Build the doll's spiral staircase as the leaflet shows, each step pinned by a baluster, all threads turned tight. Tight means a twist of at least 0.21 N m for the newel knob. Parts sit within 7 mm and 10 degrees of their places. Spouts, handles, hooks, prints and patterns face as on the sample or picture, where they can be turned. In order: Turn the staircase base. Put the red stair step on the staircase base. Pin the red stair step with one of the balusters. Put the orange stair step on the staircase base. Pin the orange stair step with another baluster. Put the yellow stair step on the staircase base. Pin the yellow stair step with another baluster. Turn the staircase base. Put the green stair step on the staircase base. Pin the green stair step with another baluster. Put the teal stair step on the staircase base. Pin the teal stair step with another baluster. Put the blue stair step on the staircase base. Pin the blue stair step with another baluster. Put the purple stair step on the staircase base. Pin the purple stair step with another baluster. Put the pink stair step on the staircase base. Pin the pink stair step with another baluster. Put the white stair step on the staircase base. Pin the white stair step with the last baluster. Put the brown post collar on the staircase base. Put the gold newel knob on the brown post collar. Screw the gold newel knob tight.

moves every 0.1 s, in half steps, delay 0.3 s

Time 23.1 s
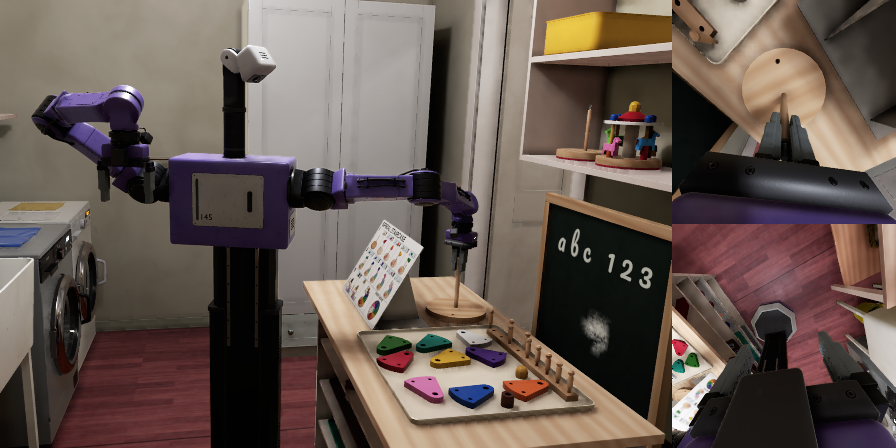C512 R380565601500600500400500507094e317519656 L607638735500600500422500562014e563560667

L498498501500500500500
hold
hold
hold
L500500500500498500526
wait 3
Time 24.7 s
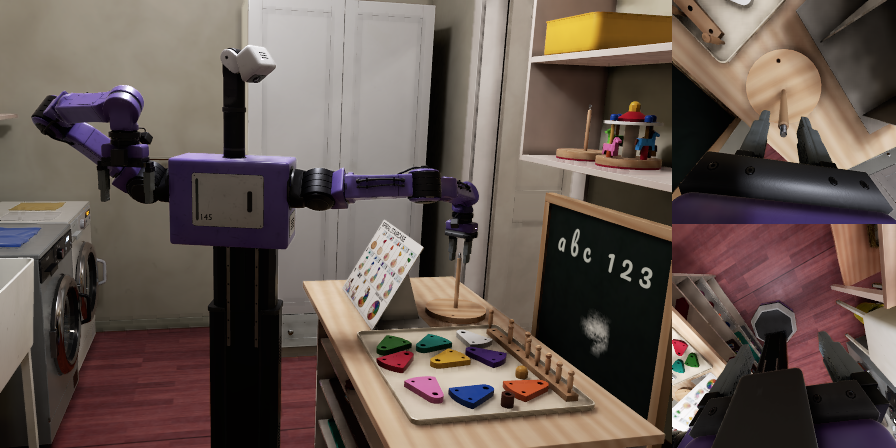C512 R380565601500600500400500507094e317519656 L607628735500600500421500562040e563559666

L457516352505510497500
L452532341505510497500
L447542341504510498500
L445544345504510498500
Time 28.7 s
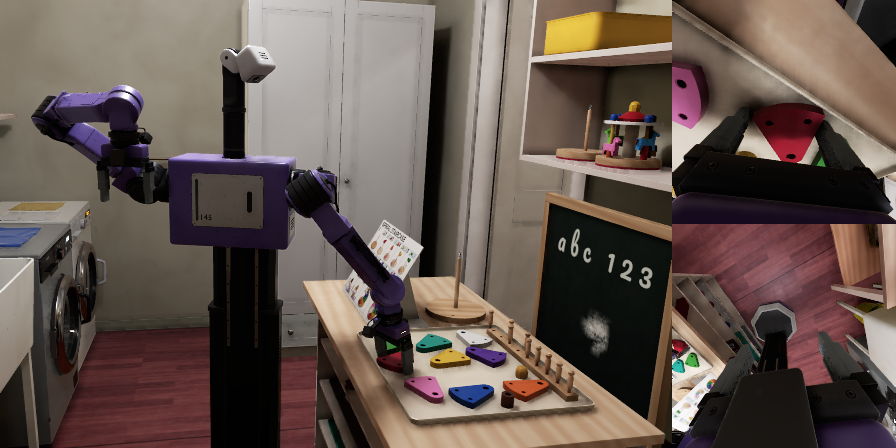C512 R380565601500600500400500507094e317520656 L545674626516598511443500582094e486556600

L500500500500500500460
L500500500500500500490
L500500500500500500490
L500500500500500500490
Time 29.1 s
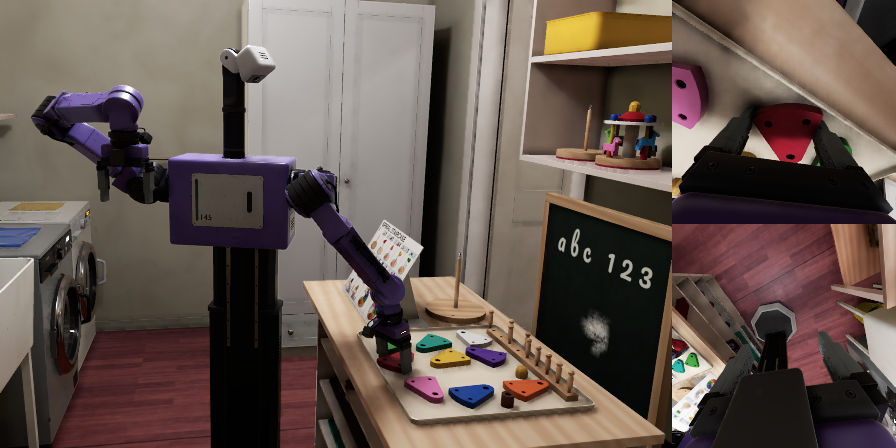C512 R380565601500600500400500507094e317520656 L545674626516598511443500582083e487556600

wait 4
L514486507e500500500
L529472515e513488500
L553448524e528478502
L572432530498500501500e544468504
L586418537e552466507
L592414541e555466509
L593412542e556468511
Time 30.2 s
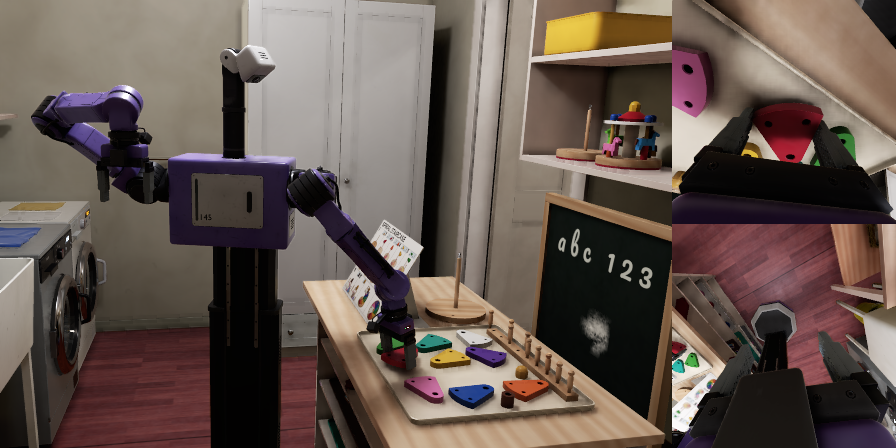C512 R380565601500600500400500507094e317520656 L550670628516598511443500582083e489555600

L593410542e555470514
L592410541500502500500e556472516
L592412541e560476518
L595412542e560478520
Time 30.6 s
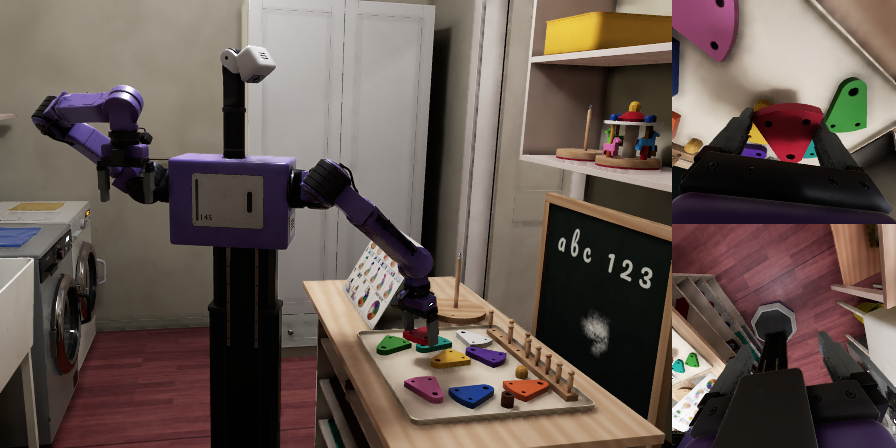C512 R380565601500600500400500507094e317520656 L565656635515598510443500582083e498549602

L595410542e562478524
L595410542500500500500e564480527
L592412541e563480530
L589416540e562482533
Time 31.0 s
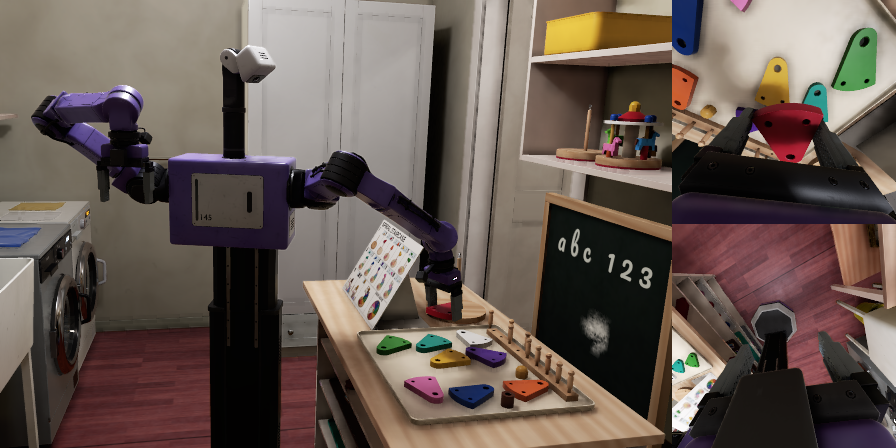C512 R380565601500600500400500507094e317520656 L581641642514598510444500583083e508544605

L583422536500500500500e558484534
L566436528
L548454522
L526474512
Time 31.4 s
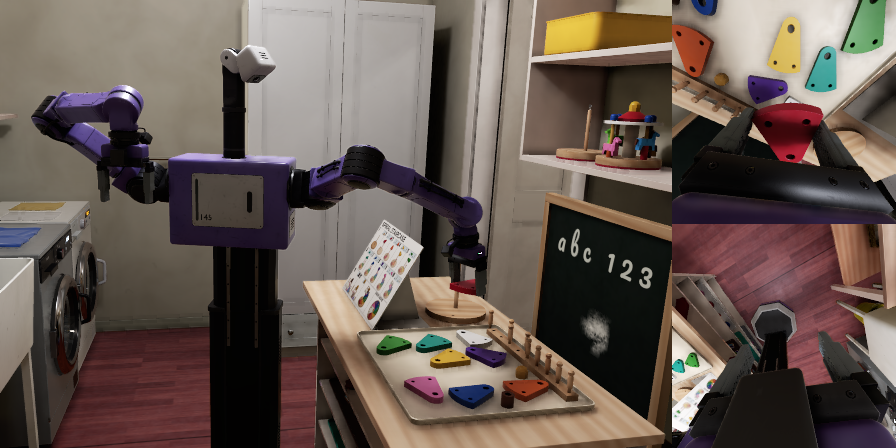C512 R380565601500600500400500507094e317520656 L597625649514599510444500583083e519540610

hold
hold
hold
hold
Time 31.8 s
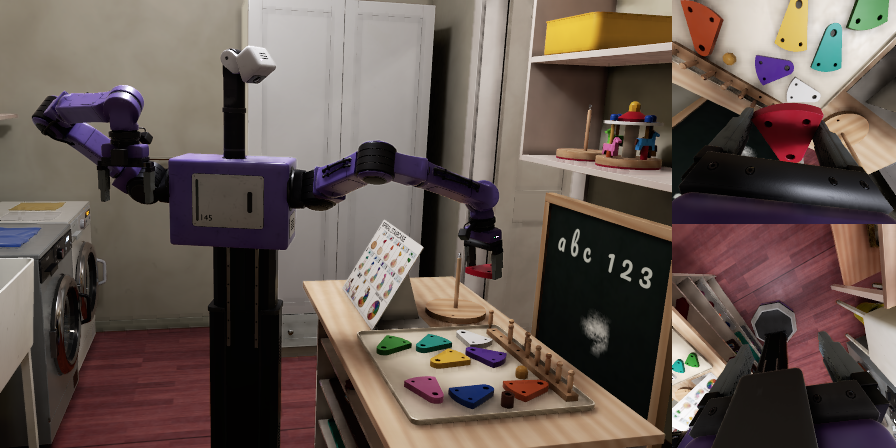C512 R380565601500600500400500507094e317520656 L607616653514599510444500583083e526538614

hold
B504500506
B510500517
B519501533
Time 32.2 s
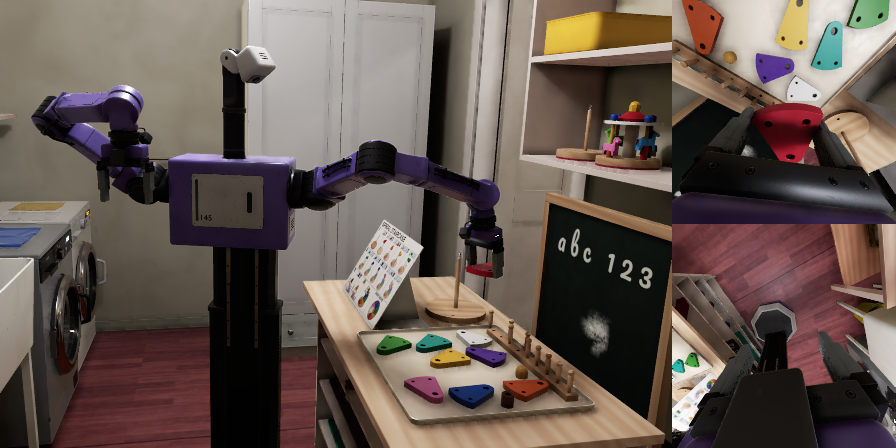C512 R380565601500600500400500507094e317520656 L607616653514599510444500583083e526538614

R501502493 L501500497 B526501549
B533502563
R506502493 L504502499 B538503574
L503502503 B542504582
